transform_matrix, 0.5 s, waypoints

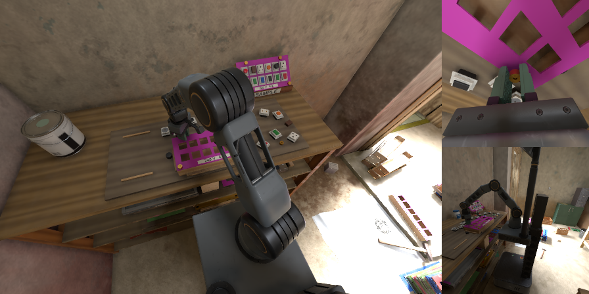R 520 160 79, 0 1 -100, -80 60 1, 17. Base. Camera 9 145 677, 55 -17 -82, -30 -96 0
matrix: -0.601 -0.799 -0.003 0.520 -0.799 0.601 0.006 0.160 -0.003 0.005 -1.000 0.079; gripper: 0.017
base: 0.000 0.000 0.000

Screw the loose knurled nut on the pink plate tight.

matrix: -0.871 -0.492 0.000 0.520 -0.492 0.871 0.006 0.160 -0.003 0.006 -1.000 0.079; gripper: 0.000
